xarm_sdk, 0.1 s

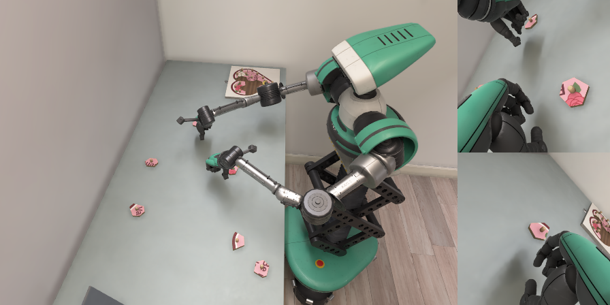R 623 -246 869, 0 -1 -100, 3 -100 1, 11, tips 18 28 106, 18 65 108, 6 43 74, -10 40 66, -22 39 60. L 566 0 871, 1 1 -100, -39 92 0, 10, tips 18 -29 107, 17 -66 108, 6 -43 74, -10 -40 66, -21 -39 59. Base. Camera 675 952 1942, -10 -70 -70, -99 14 0
right.set_servo_cartesian([623.2, -246.0, 869.0, 179.3, -0.2, 1.9])
right.set_gripper_position(94)
right.move_thumb(17.9, 28.5, 106.4)
right.move_index(17.9, 64.8, 108.3)
right.move_middle(6.0, 43.5, 73.9)
right.move_ring(-10.0, 40.1, 66.0)
right.move_little(-21.7, 38.9, 60.0)
left.set_servo_cartesian([565.9, -0.3, 870.9, 179.9, 0.7, -156.8])
left.set_gripper_position(93)
left.move_thumb(17.8, -28.9, 106.8)
left.move_index(17.4, -65.5, 108.0)
left.move_middle(6.0, -43.1, 74.1)
left.move_ring(-9.6, -39.9, 65.7)
left.move_little(-21.0, -39.3, 59.3)
base.move(0.0, 0.0, 0.0)

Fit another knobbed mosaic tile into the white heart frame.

right.set_servo_cartesian([614.7, -305.7, 869.5, 179.9, -0.2, -6.4])
right.move_thumb(17.9, 28.7, 106.8)
right.move_index(18.3, 64.7, 108.2)
right.move_middle(6.0, 43.6, 74.1)
right.move_ring(-10.1, 40.0, 66.0)
right.move_little(-21.5, 38.8, 60.0)
left.set_servo_cartesian([566.1, 0.1, 871.0, 179.9, 0.7, -156.8])
left.set_gripper_position(97)
left.move_thumb(17.7, -28.9, 106.8)
left.move_index(17.4, -65.3, 107.9)
left.move_middle(6.0, -43.2, 74.4)
left.move_ring(-9.6, -40.3, 65.5)
left.move_little(-21.6, -39.6, 59.1)
base.move(-0.1, 0.2, 0.0)
